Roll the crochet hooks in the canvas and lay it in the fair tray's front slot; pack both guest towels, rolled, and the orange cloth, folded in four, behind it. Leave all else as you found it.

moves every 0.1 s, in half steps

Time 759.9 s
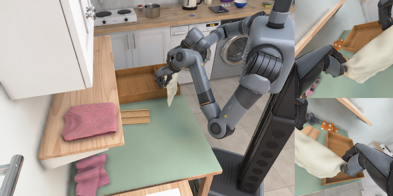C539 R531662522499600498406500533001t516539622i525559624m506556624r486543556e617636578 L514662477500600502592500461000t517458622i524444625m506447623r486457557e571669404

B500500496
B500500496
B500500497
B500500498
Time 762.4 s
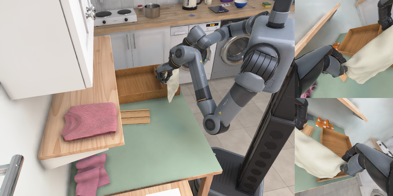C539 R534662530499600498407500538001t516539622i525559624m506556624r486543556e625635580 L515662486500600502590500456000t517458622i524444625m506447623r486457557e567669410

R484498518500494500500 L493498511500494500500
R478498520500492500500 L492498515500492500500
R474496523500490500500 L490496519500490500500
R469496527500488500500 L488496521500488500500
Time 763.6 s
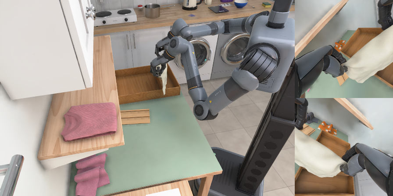C539 R514661550500600499401500512001t517539622i525559624m506556624r486543556e622629582 L507661502501600501598500481000t517458622i524444625m506447623r486457557e559665427

R464498536500488500500 L487500533500486502500e472480519
R462498538500486500500 L488500537502488500500e474478523
R462500540500486500500 L488500539502488500500e470474523
R462500542500488502500 L488500541500488500500e468470523
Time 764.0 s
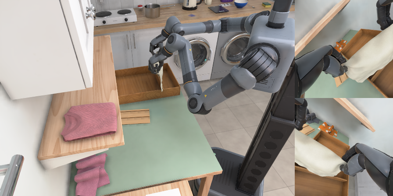C539 R505661558501600498400501502001t517539622i525559624m506556624r486543556e617626581 L504661510500600502600500491000t517458622i524444625m506447623r486457557e552660431

R462502542500488502500 L488500541500488500500e471470527
R462500542500488500500 L488500541500488500500e479472532
R464500538500488500500 L490500539500488500500e481472532
R469502535500488502500 L490500537502486502500e479470526
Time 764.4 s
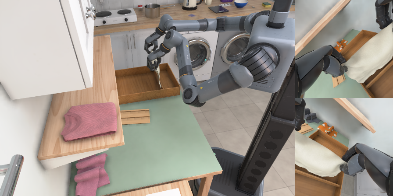C539 R497662567500600498400500492001t517539622i525559624m506555624r486543556e611623579 L501662519500600501600500501000t517458622i524444625m506447623r486457557e547653438

R473502531500488502500 L491502531502486502500e478470522
R477500527500488500500 L495502525500488500500e484474520
R482502518500488500500 L496502521500488500500e490480519
R489504513500490500500 L497504514500490500500e493486513
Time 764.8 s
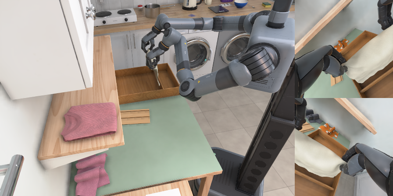C539 R492662573501600498401500483001t517539622i525559624m506555623r486543556e605622577 L500663525500600501599500511000t517458622i524444625m506447623r486457557e543647443

R495510509500492500500 L499508510500494500500e492490505
R497516506 L501516506e492492497
R498524504 L500524504502498500500e495498494
R498532502502498500500 L500530504e502504496
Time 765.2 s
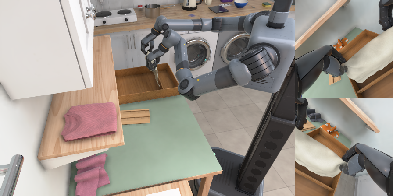C539 R492667574501600498402500480001t517539622i525559624m506555623r486543556e604622575 L499667526500600502599500513000t517458622i524444625m506447623r486457557e542645443

R498536502 L500536504500498500500e499502494
R498534504500498502500 L502536504500498500500e493496493
R500534504 L502534502500498500500e495498494
R500530502500498500500 L502528502500498500500
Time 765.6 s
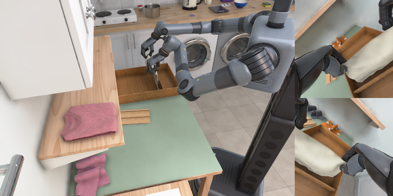C539 R491675575500600498402500479001t517539622i525559624m506555623r486543556e603625574 L500675527500600502599500515000t517458622i524444625m506447623r486457557e541645442

R500522500 L504522500
R506514499 L510516501
R512510501 L514512503
R519508504 L521508504
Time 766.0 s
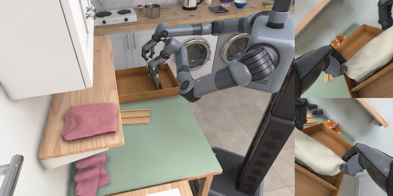C539 R493678575500600499402500478001t518539622i525559624m506555623r486543556e604627574 L502678528500600502599500515000t517458622i524444625m506447623r486457557e543647442

R525508505 L525506505
R529508507 L529506505e498500500
R533506507 L531506505e492492497
R531506505 L531506505e496496500
